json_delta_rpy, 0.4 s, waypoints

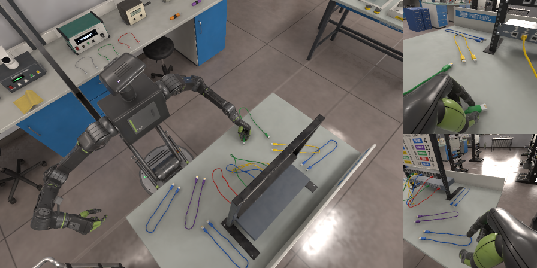R 327 -425 287, -12 63 -77, 98 18 -1, 14, tips 15 26 124, 15 67 125, 6 44 74, -10 40 66, -22 39 60. L 420 447 14, 47 -44 -76, -69 -72 -1, 2, tips 16 -34 124, 17 -58 126, 7 -44 68, -9 -40 61, -21 -39 55. Base. Camera 808 -169 1322, -40 29 -87, 66 75 -6

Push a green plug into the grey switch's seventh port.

{"right": {"position": {"x": 0.6, "y": 0.4, "z": -0.1}, "rotation": {"roll": 0.0, "pitch": 0.1, "yaw": 0.0}, "thumb": {"thumb_x": 0.1, "thumb_y": 0.3, "thumb_z": 0.0}, "index": {"index_x": -0.7, "index_y": 0.2, "index_z": -0.1}, "middle": {"middle_x": 0.0, "middle_y": -0.2, "middle_z": -0.6}, "ring": {"ring_x": -0.1, "ring_y": 0.0, "ring_z": -0.2}, "little": {"little_x": 0.2, "little_y": 0.0, "little_z": 0.1}}, "left": {"position": {"x": -0.7, "y": -0.6, "z": -2.0}, "rotation": {"roll": -0.1, "pitch": 0.5, "yaw": 0.0}, "grip": 0.00, "thumb": {"thumb_x": 0.0, "thumb_y": -18.1, "thumb_z": -5.9}, "index": {"index_x": 2.0, "index_y": 16.5, "index_z": -6.0}, "middle": {"middle_x": 0.0, "middle_y": -1.1, "middle_z": -3.9}, "ring": {"ring_x": -1.0, "ring_y": -1.0, "ring_z": -2.4}, "little": {"little_x": 0.0, "little_y": -1.0, "little_z": -2.3}}}
